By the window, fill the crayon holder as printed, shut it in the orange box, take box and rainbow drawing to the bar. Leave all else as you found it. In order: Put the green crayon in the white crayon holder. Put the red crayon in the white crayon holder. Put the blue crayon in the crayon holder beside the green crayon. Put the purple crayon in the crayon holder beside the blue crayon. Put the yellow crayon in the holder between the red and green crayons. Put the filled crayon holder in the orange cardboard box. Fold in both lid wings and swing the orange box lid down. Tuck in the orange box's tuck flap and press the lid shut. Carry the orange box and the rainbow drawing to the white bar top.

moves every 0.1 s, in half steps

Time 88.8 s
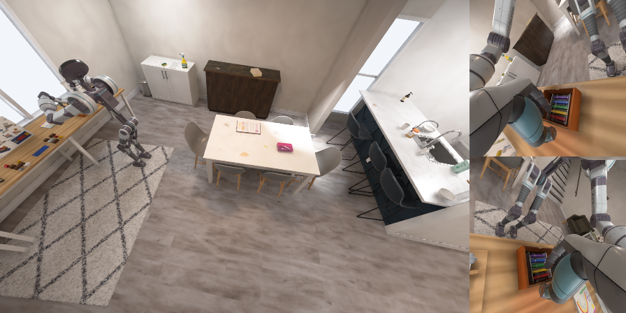C553 R000876755479596483559499419036t521530653i529586655m506586654e066824800 L000875709485596523418501443035t521469653i530414655m506414655e012839604

R502500492491532495500 L503500503506468491500
R503498495493532496500 L504498501506470491500
R507498498493532496500 L508498502506470493500e515520467
R509498496491532495500 L510498501506468493500t501500500
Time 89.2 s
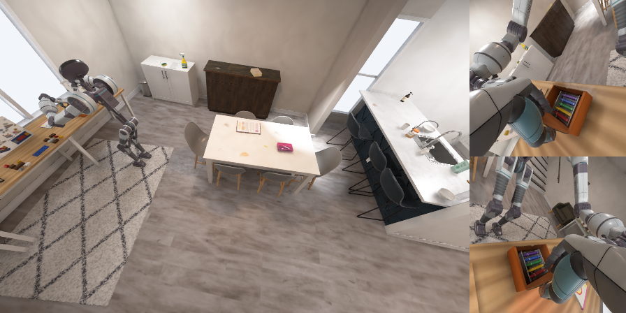C553 R000876754478596483538493408036t521530653i529586655m506586654e073826803 L000875710486596523433508426036t520470653i530414655m506413655e015844598

R511498497491530495500 L510496501506468493500
R510498494493530496500 L510496503506468493500t503499500
R511500490493532494500e537502522 L509498505506468491500t505498500m499502499
R509498490491532495500t502503500e537500522 L511498507506466491500
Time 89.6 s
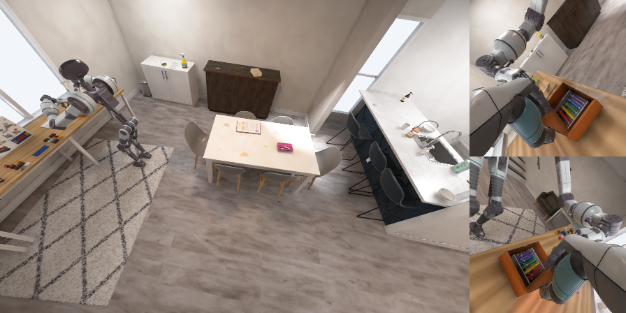C553 R000876753478596483519488403037t519529653i529586655m506586655e080827807 L000875710485596523450512414037t518471653i530414655m507413655e019849592

R509498488491532495500t503502500i500497500m500498500 L512498507506466493500t505498500i500503499m499503499
R508498486493530496500t503502500i500494500m500495500 L513496512506470493500t504499500i500506500m499505500
R507498481493528496500i500494500 L513498514506474493500t503499500
R505500483492522498500i500494500m499495500 L510500515505478495500i500504500m500504501
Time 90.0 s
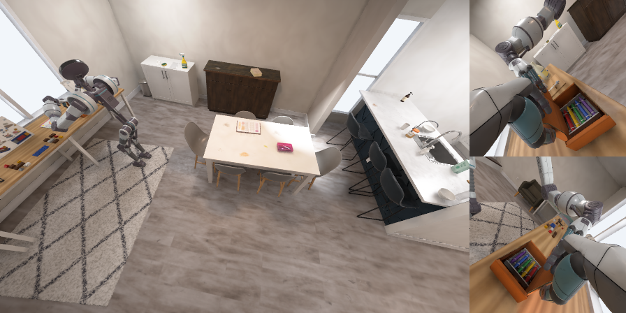C553 R000875750479596484495482402035t518526653i529581655m507583655e087828811 L000874712486596523473518406033t518473653i530419655m506420654e022854589

R504500485494518498500t504503500i500494500m499494500 L509500513503482497500t503498500i500506500m500504501
R502502492496512499500i501494500m499494500 L507502506502488499500i500506500m500504501
R502500501i501493500m500494500 L504502501i500505500m500504500
R501502504i500493499m500493499 L501504496i500506500m500505500
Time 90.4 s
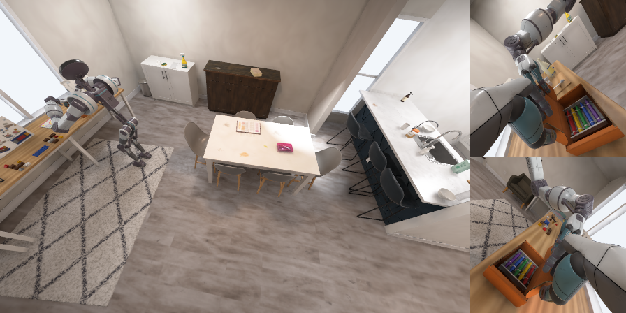C553 R000875748478596483486480403031t518525654i530575655m506579655e090828812 L000874713485596523482520404029t519474653i530425655m506425655e024856587

R498502506i500493500m500492499 L499502496i500506500m500506500
R498504506i500494500m500492499 L499502496i500506500m500505500
R500504506i500495500m500492499 L499502496i500506500m500505500
R500504506m500491498 L499502496t502496500i500502500m500501500
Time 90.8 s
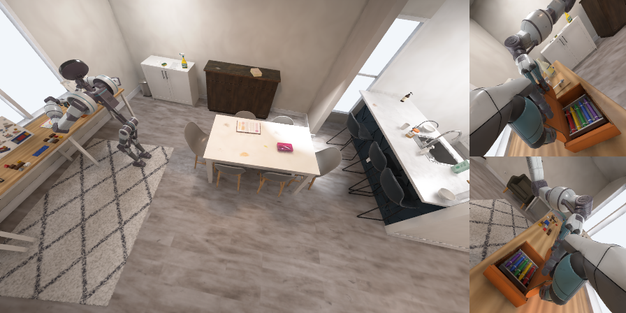C553 R000875749478596483487479403024t519526654i530567655m506574656e090828812 L000875712485596523482521404020t520473653i530432655m506432655e025856587

R500502506m500491498 L499502496t502491499i500503498m500501499
R498502506t503508499i500498499m500496498 L499502496t502486498i500506497m500502498
R499504504t503513498i500495498m500496497 L499502496t502484497i500507497m500503498
Rt504518497i499492497m500495497 Lt502488497
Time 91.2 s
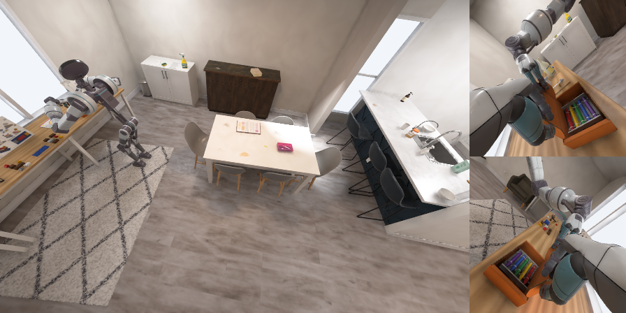C553 R000876751478596483487479403020t519527653i530564654m506570656e090828812 L000875711485596523482521404009t521465653i530437653m506434653e025856586

R500502500t504518497i499492497m500494497 Lt502489497i500505498m500504499
Rt503515497i500494498m500494498 Lt501492498i500504499m500505499
Rt503512497i500496499
Ri500496499m500495498 Lt500496500i500501501
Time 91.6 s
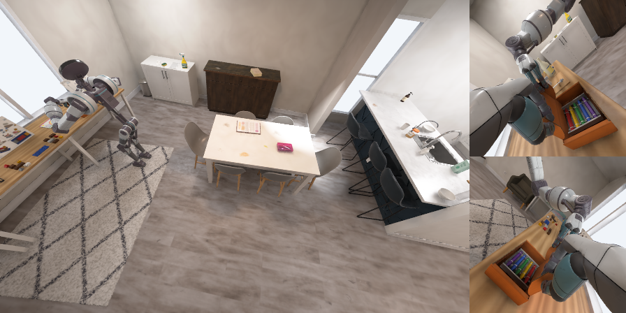C553 R000876751478596483486479403003t520538652i530557652m506567654e091828812 L000875711485596523482521404001t521460652i530441652m506436653e025856586

R501500498500502500500t503511498m500495499 Lt501493499i500502500
R506502493500512500500i500495499m500495499 L507502504500504500500t501491498i500503499m500504499
R511504489501522502500t503512498m500495499 L514506508499508504500t500495498i500501499m500503499
R516506486503526505500t503514497i500494498m500495499 L520508510500508508500t500492498i500504499m500504499
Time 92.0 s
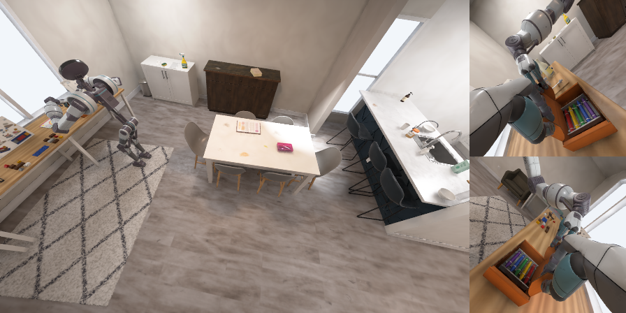C553 R000876750477596484481480404002t519538653i530556652m506564654e094828814 L000876712485596524480520404000t522460652i530441653m506437653e025856586

R519506484504524509500e544484522 L525510509500504515500t500491498i499505499
R521510483507516514500 L526512505501502519500t501489497i499507498m500503499
R523512483509510519500 L525512500503502521500
R524514486513506522500t506514497m499500500 L525514498503500521500t502487497i500508497m501502500
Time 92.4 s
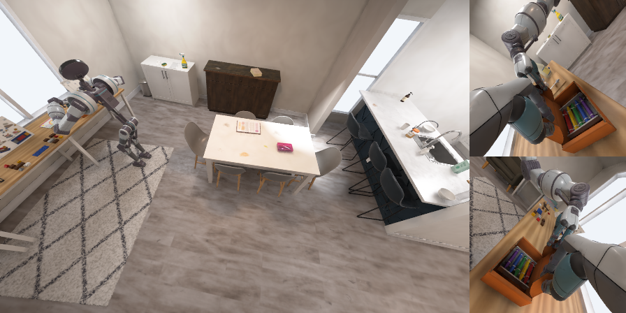C553 R000877748468594492469482407000t518537653i530555652m507561653e103825818 L000877713475594524475518405000t520460652i529441654m506441652e028859583

R524516486512502524500 L525514498503498521500
R522516489511502522500t507515496 L521514497503498521500
R519516491507502519500 L519514499501500519500
R510510492 L512510501501500513500
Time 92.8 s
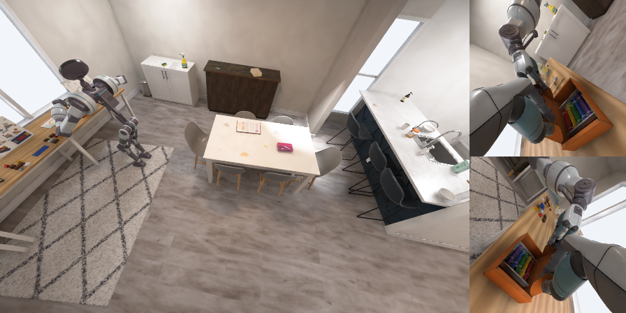C553 R000880746452587502469485406000t518537653i530555652m506561653e111824820 L000880712459588525473515405000t520460653i530441654m507442653e033863578

R505508497501500502500
hold
R499504498 Lt503487497i499508497
R501506498500500500500 L502504501
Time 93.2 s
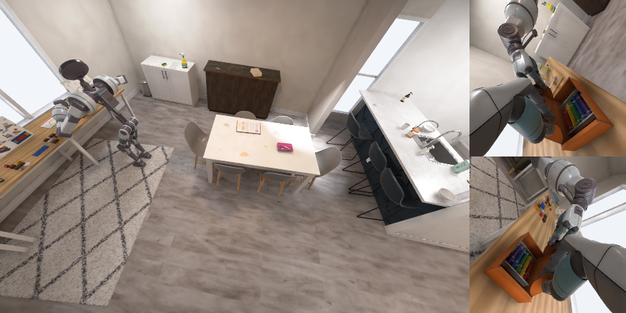C553 R000880746450587503470486406000t518538653i530555652m506561653e112823821 L000880712457587525473514405000t520460653i530441654m507442653e034863577

R509512496504504507500t508515496i499494497 L507510496501502511500t504488497
R519520493509506515500 L515520491503502521500
R525524490511508520500 L520524489503500526500
R525524490511508522500 L521524491503500526500
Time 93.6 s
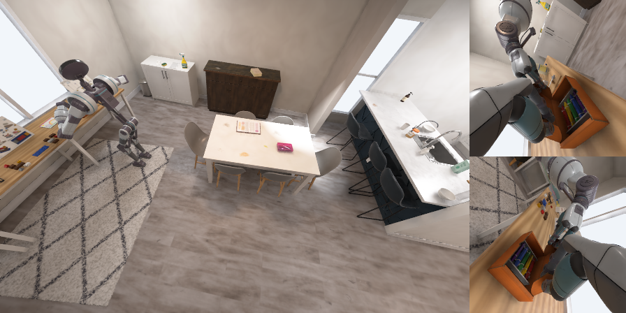C553 R000882745444582508469487406000t518538653i530556653m506561653e116823822 L000882710450582526472513405000t519460653i530442653m507442653e039866573

R523524492511506522500 L520526493503500526500
R520526493511506522500 L520528495503500526500
R520528493511506522500t508514497i499492497m500501501 L518528494504498524500
R519530493511506522500 L518528496504496524500
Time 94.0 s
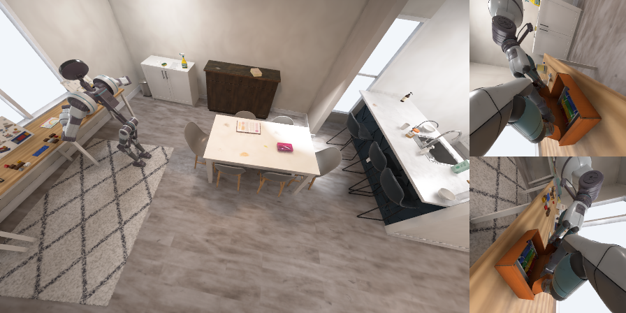C553 R000886744431570518466490406000t519539652i530557653m506562654e124828821 L000887709434570528470510405000t519460653i530443653m507442653e047872569

R516530494511506522500 L518528496504496524500
R514532495511506522500 L515530498506496524500t505487497
R511532497511506522500 L513528497506496524500
R511530499509506519500 L513526497505496522500
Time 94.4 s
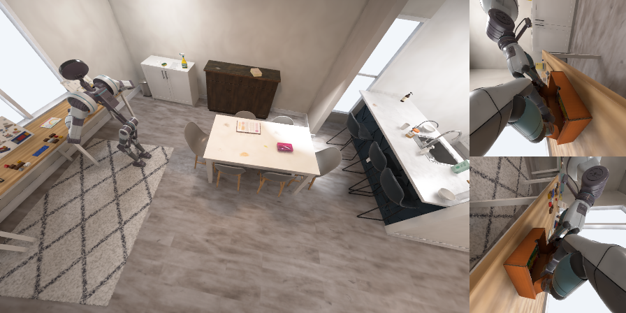C553 R000891743421556524465492407000t520539653i530557653m506562654e134841815 L000892708423557528472508404000t520460653i530443653m507442653e058879567

R506520500507506512500i499491496 L509516498
hold
R499506502500502500500 L499500502499500502500
Lt505489497
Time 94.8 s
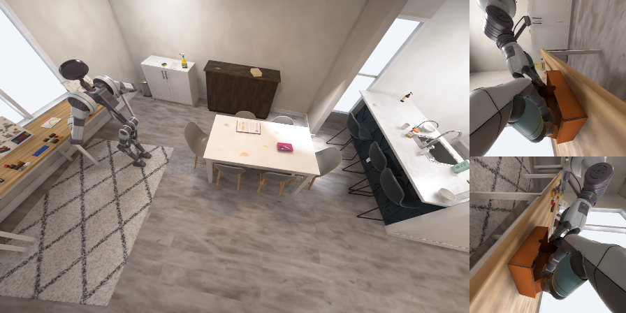C553 R000893742418551527464493407000t520540653i531557653m506562654e139847811 L000894707419552528472507404000t520460653i530443653m507441653e062881567

Ri498490495 Lt505488497i499507497
Rt505509498i499492497 Lt505491498i499505498m499500500
Rt502503499i500497499
Rt500499500i501500500 Lt504492497i500504498
Rm500501500
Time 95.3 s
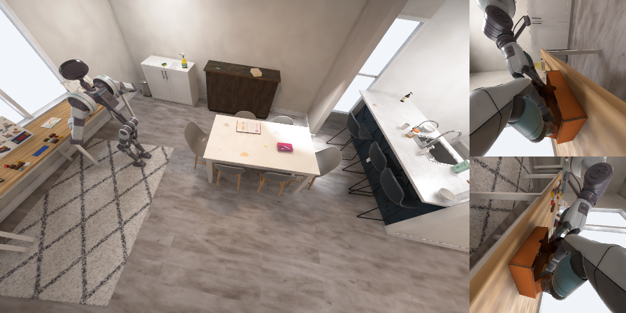C553 R000893742418551527464493407000t520539653i531558653m506562654e139847811 L000894707419552528472507404000t521460653i529443653m506441653e062881567

Rt500499500i500501500m500502500
Ri500504501
Rt501498499i501509502m500504500
Rt502495500i501514501m500509500
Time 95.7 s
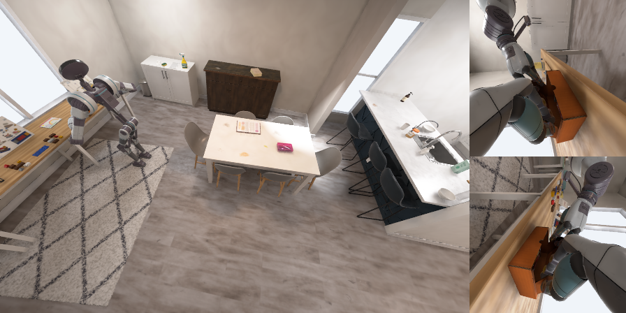C553 R000894742419551528464493407003t519536653i530556653m506564654e139847811 L000894708419552528472507404000t521462653i530445652m506441653e062881567

Rt502494500i501523501m500513500 Lt503490498i499501500
Rt501496501i500517501
Rt500500501i499510500
Rt500503500
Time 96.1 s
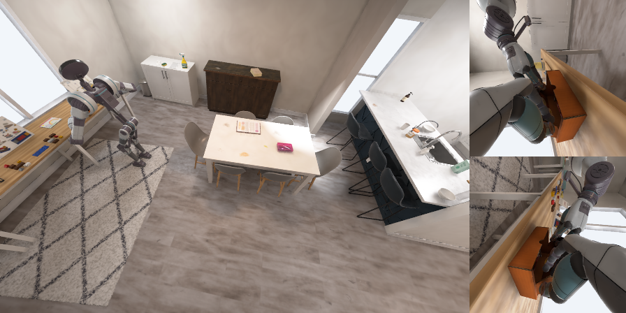C553 R000894743419551528464493407025t521531653i531577655m506576654e139847811 L000894708419552528472507404000t521461653i529444653m506441653e062881567

R502500501t500504500i499500500
R516496500507496498500t500504499 Li500503499
R535490499514490495500t500503500 Lt504489497i500504498m501502499
R549484496514490495500 Lt504488497i500505498
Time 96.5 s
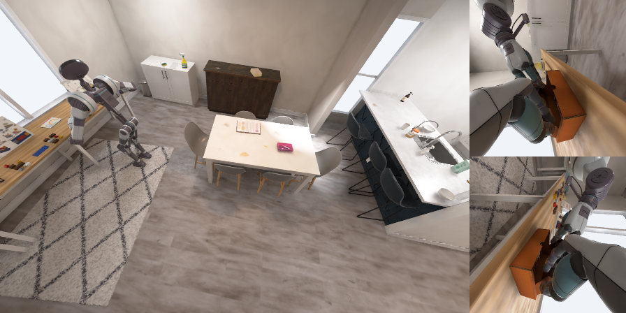C553 R000893742419551528467498406022t521535653i530578655m506577654e139843814 L000894708419552528472507404000t521460653i529443653m506440653e062881567

R554482498509494496500t500498500i500503500m500504500 Lt503489498i500505498
R555486511505496497500t500494500i500507500m500507500 L502502501t503492498i500504498m500501499
R550488530503498497500t500490500i500510500m500510500 Lt503491498i500505498m500502499
R540492550501500496500t500489500i500511500m500511500 Lt504490497i499505498m500503499
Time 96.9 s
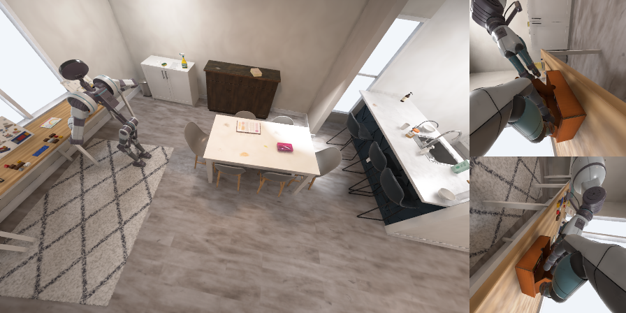C553 R005890745419552527470503405032t521531653i530584655m506584654e146832819 L000894707419552528472507404000t520460653i530445652m506440653e062881567

R531492562497500495500t500489500i500511500m500511500 Lt504487497
R521480561490506489500t500489500i500511500m500511500 Li499505498
R512460549482512481500t500488500i500511500m500511500 Lt504488497i500505498m500504499
R496438522472520472500t500488500i500511500m500512500e479420525 Lt504491498i500504499m500503499
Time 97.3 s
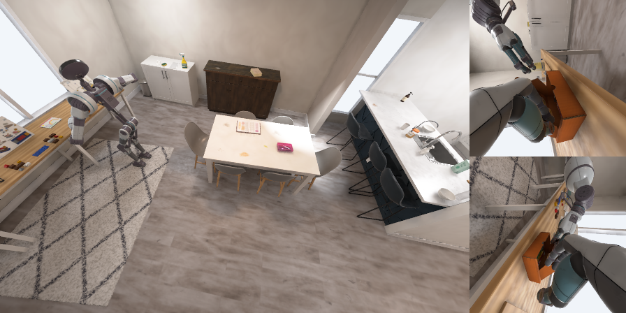C553 R011885757424560527466499406060t521517653i530597655m506598654e149814825 L000894708419552528472507404000t520460653i529444653m506441654e062881567

R485424502465524468500t500488500i500512500m500512500e471448515
R474418487462528465500t500488500i500512500m500511500e465480507 Lt504490497i500504498
R470420480460530463500t500488500i500511500m500511500e458508501 Lt504488497i500505498m500504498
R457430468460530463500t500490500i500510500m500510500e446554492 Lt504487497i500505498
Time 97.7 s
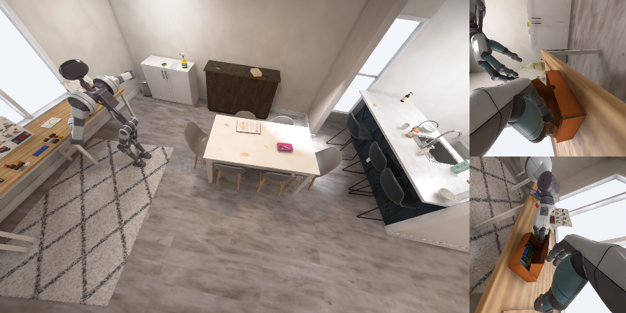C553 R007869755446582520447486417089t521503653i530612655m506612654e142808828 L000894708419552527472507404000t520460653i530445652m506441654e062881567

R446452455460528464500t500495500 Lt505486496m501504498
R436472444465524470500
R433490441472520474500 Lm501505497
R432502436477518479500
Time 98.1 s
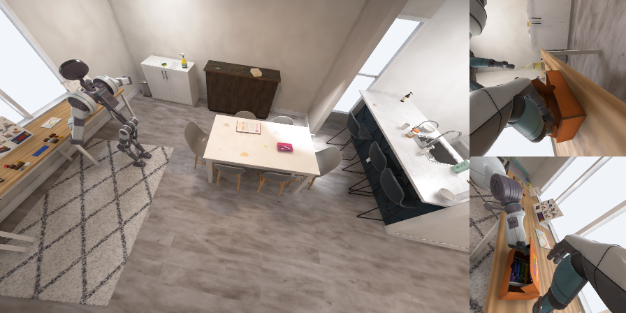C553 R000863743470595504429481432101t521497653i530618655m506618654e125828821 L000894708419552527472507404000t520459653i530445652m506440654e062881567

R432504436478516480500
R434506437478516480500
R437508440478516480500
R457520451482514481500
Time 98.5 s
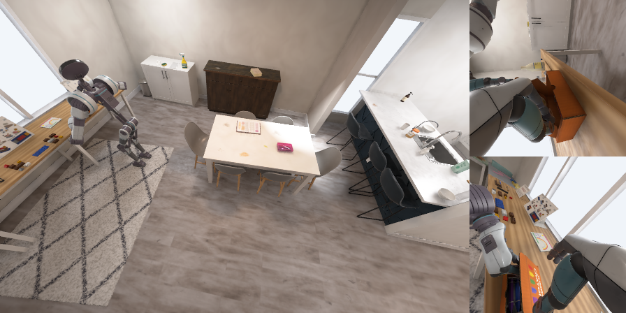C553 R000864729485598491419483444101t521498653i530618655m506618654e105843809 L000894708419552527472507404000t520458652i530445652m506440654e062881567

R480530466489510480500
R499536481494506482500
R507530489498502485500
R507520496
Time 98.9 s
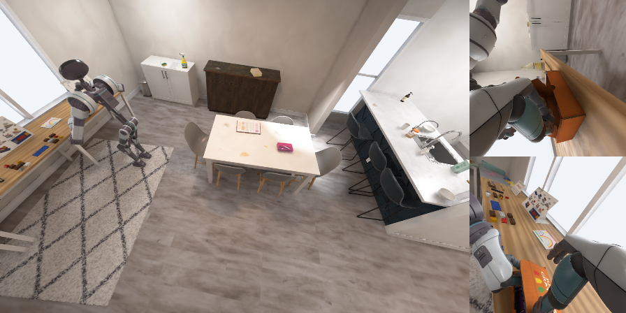C553 R000870724497599486415490449101t521498653i530618655m506618654e098847804 L000894708419552527472507404000t520458652i530445652m506440654e062881567

R504510499t501500500
R502504501
hold
Rt501500500 Lt503490497
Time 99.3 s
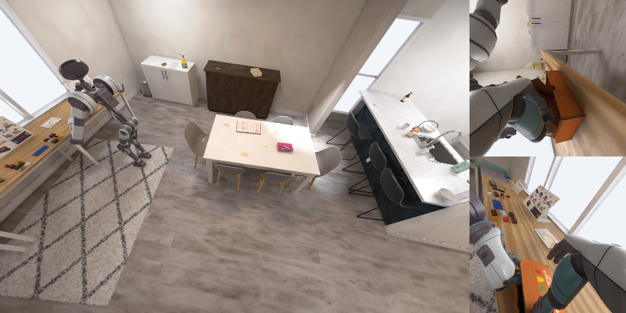C553 R000871724499599486415492449100t521498653i530618655m506618654e098847804 L000894708419552528472507404000t521458653i530445652m506440654e062881567

Lt501496499i500502499m500502499
Lt500501500i500499500m500499500
hold
Lm500499500
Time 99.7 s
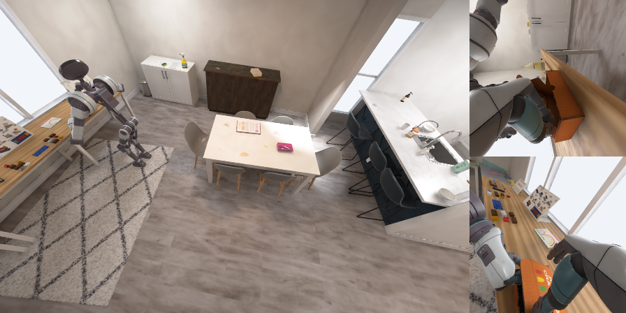C553 R000872724499599486415492448101t521497653i530618655m506618654e098847804 L000894708419552528472507404000t520462653i530447651m506439654e062881567

Lt501499500i500496502m500499500
Rt501501500 Lt501500499i501493502m500497500
Lt502504499i501486502m500492500
Lt502507499i501477501m500487500
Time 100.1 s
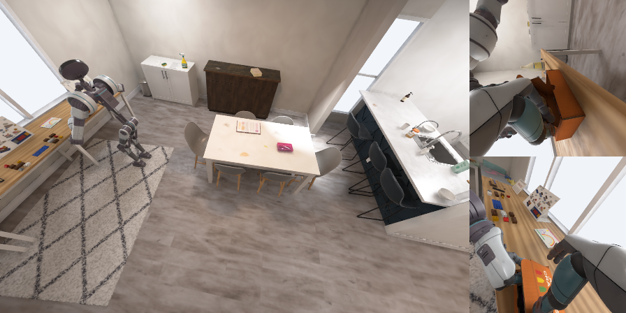C553 R000872724499599486415492448100t521498653i530618655m506618654e098847804 L000894708419552528472507404007t521465652i530440654m506434654e062881567

Lt501507500i500477501m500487501
Li500486501
R500502500500500500500 Lt500500501i499496501
Lt500497501
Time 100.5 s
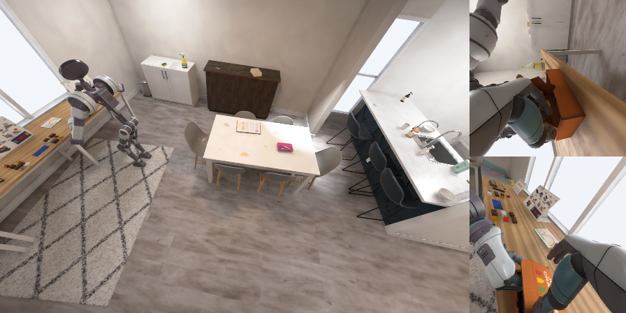C553 R000872724499599486415492448100t522498653i530618655m506618654e098848804 L000894708419552528472507404027t522470653i530422654m506423655e062881567

Lt500496501
R500500500 Lt500496500
Lt500496500
Lt500496500
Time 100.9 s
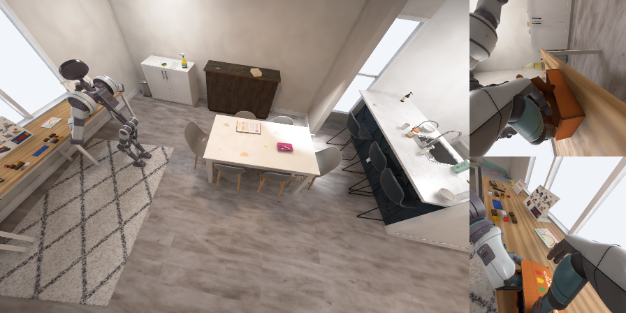C553 R000872724499599486415492448100t522498653i530618655m506618654e098847804 L000894708419552528472507404022t522465653i530422654m506423655e062881567

L507492489495506503500
L518484478488514505500
L531480469488514505500
L540482467491510502500t500501500i500499501m500498500
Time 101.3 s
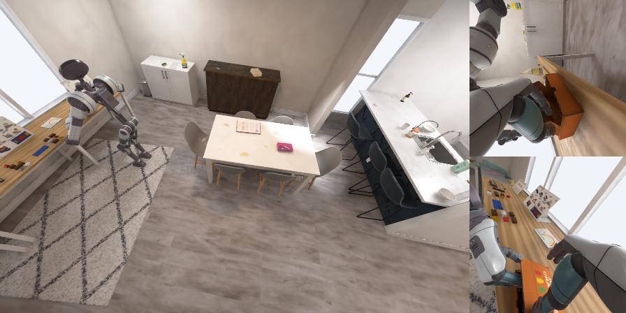C553 R000872724499599486415492448100t522498653i530618655m506618654e098847804 L000891703420551530465500406020t522463654i530422654m506423655e058876560

Rt500499500 L539484461494506500500t500504500i500495501m500494500
L529484454494504500500t500508500i500492500m500491500
L509490442496502499500t500510500i500490500m500490500
L489494433497502495500t500511500i500489500m500489500
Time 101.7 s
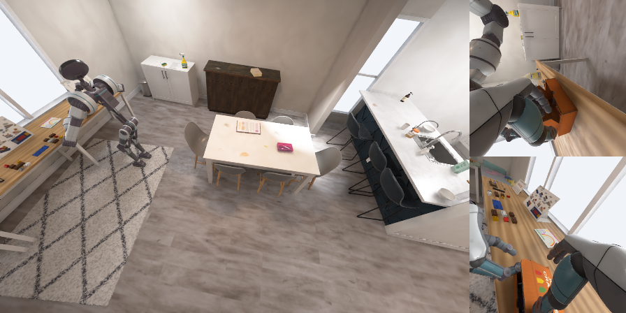C553 R000872724499599486415492448100t522498653i530618655m506618654e098848804 L000888693420552530462497407038t522471654i530413655m506413655e060871550

L471494430497500489500t500512500i500489500m500489500
Rt500499500 L459488437496500482500t500512500i500489500m500489500
L439480463495500465500t500512500i500489500m500489500e440442486
L422470492493498448500t500507500e410444528
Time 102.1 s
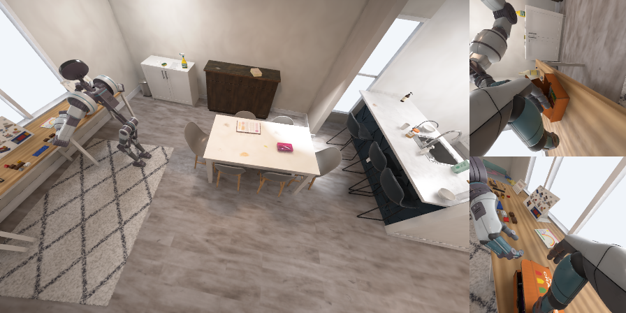C553 R000872723499599486415492448101t521498653i530618655m506618654e098848804 L000886682431567529462501407065t521485654i530400655m506399655e053859540

L410464518491498440500e392448564
L407466531490498437500
L414478550491500442500
L424488567493500450500
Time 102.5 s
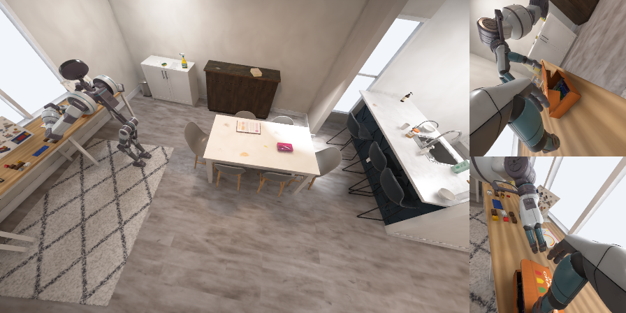C553 R000872724499599486415492448101t521497653i530618655m506618654e098847804 L000881689465591524465511407069t521487654i530397655m506397655e031849556

L439502581495498464500
L452512589497498474500
R507510496499502502500 L460520589497498481500
R516520488499504502500 L461522591496500482500
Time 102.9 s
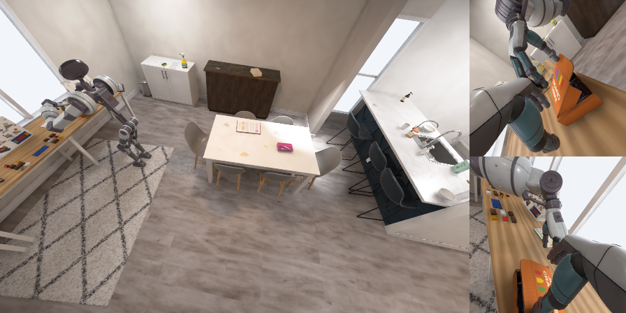C553 R000873724498599486414492450099t521497653i530618655m504615654e099848804 L000884706484596522468516407068t521487654i530400655m506397655e020847581

R523528485498504499500t500501500 L461522593496498482500
R523532485500504500500m502504500 L464520596496498484500i500497500
R519532491500504500500 L473528584495498486500
R519532493 L488534576496498491500e490484591
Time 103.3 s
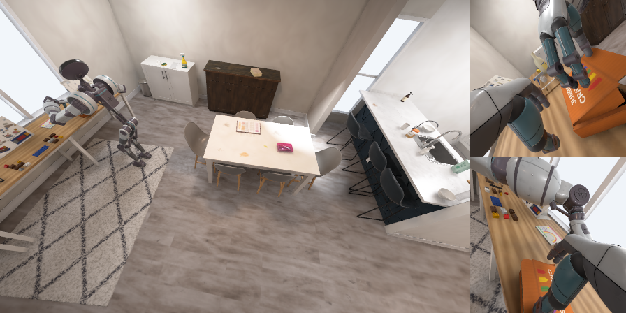C553 R000879721498599486412492452100t521498653i530618655m506619654e103850804 L000889725497598519470518406070t521487654i530397655m506397655e014843607

R516534494m499500500 L506538562499498496500
R514534493 L516536548
R512536493t501499500 L525538538500500500500
R510534494 L528536534
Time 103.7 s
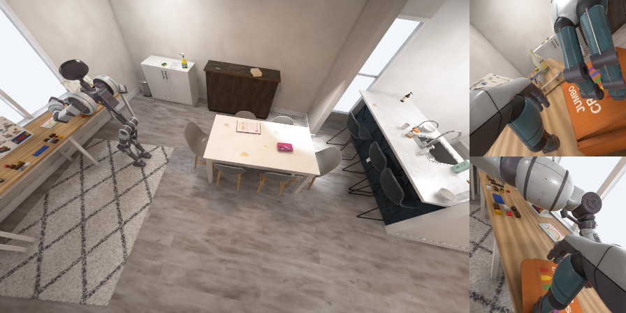C553 R000886720498599486413492452100t521498653i530618655m505619654e106853803 L000896735499598519471518406070t521487654i530397655m506397655e015844618

R509536496 L525532529
R509534498t502499500 L524528527
R506524500 L516518517
hold
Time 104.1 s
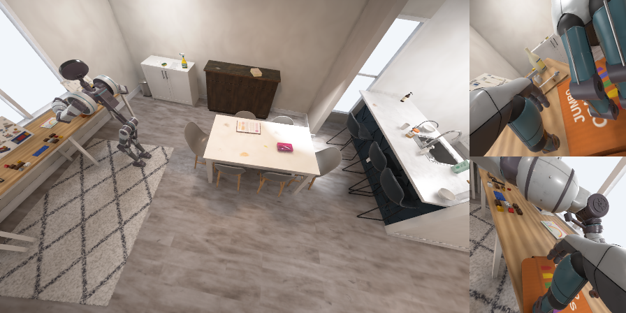C553 R000892720498599486412492452100t522498653i530618655m505619654e109855803 L000901740499598519471518406070t521487654i530397655m506397655e017847622

hold
hold
hold
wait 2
R500498500t500499500 L499498502
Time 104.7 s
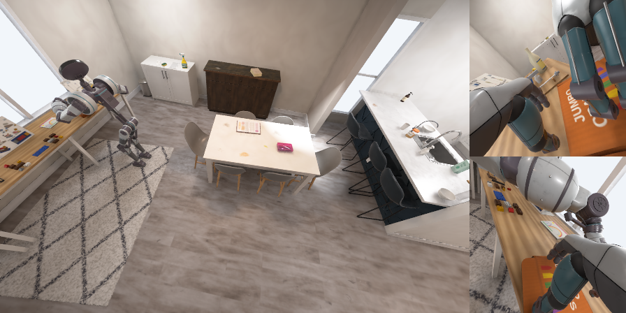C553 R000892720498599486412492452101t522498653i530618655m505619654e109855803 L000901740499598519471518406070t521487654i530397655m506397655e017847621

hold
Rt499500500
hold
hold
L512500503500504500500
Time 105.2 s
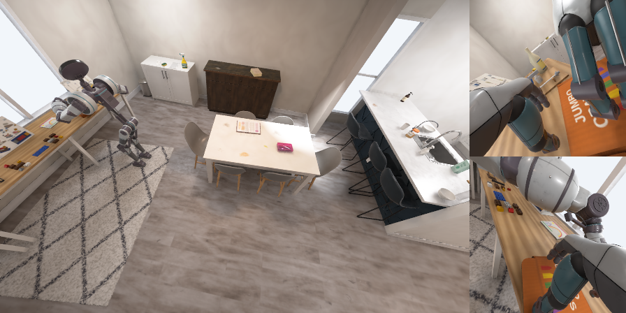C553 R000892719498599486412492452101t522497653i530618655m505619654e109855803 L000901740499598519471518406070t521487654i530397655m506397655e017847622

R500502500500502500500 L525500507500508500500
R501510498502506499500t499501500 L531502508500512500500
R501518496505512497500 L531502508500512500500
R501524496507514498500 L529500508500512500500
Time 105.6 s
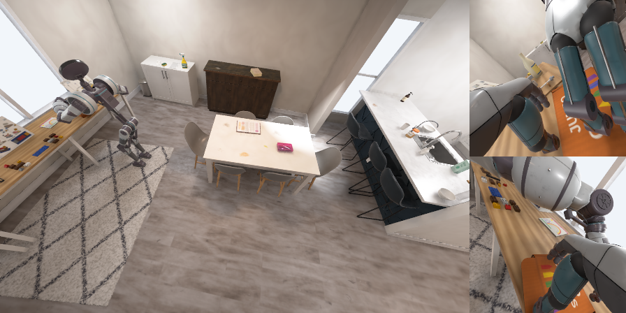C553 R000894719499599489410494457101t520498653i530618655m505619654e109856802 L000901742500598519463518409070t521487654i530397655m506397655e018848622

R501522496506514502500t501501500 L527500507500510500500
R507520498502510509500 L515500504
R513520497495506517500e548508505
R517522498489502524500t503502501 L500500500
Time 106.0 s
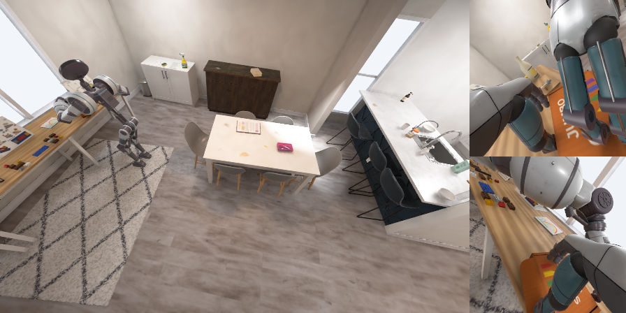C553 R000896719493599490408490463102t518497653i530618655m505619654e113858800 L000901742500598519460518410070t521487654i530397655m506397655e019849622

R516528500487500526500t504502501m501499501
R515530500485498525500t504503501m501498501
R512526503485496527500i500501500m501498501
R510522503485496525500t499507501i500499500m500497500
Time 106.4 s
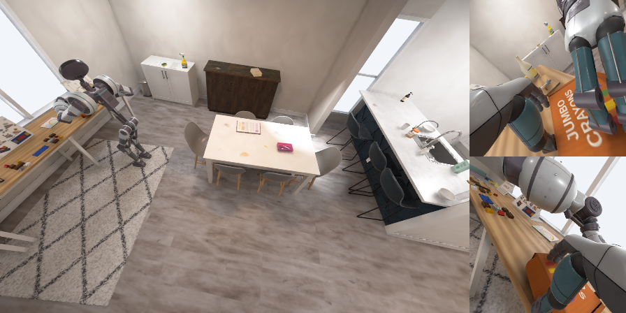C553 R000900719477595481411471464103t524497653i530619655m506620655e126859802 L000901742501598519460518410070t521487654i530397655m506397655e019849622

R507520504488496522500t498510501i500496501m500496500 L500500500
R503516503494498515500t498511501i500494501
Rt498509501i500496500m500496500
Rt497505500i500499499m500496500
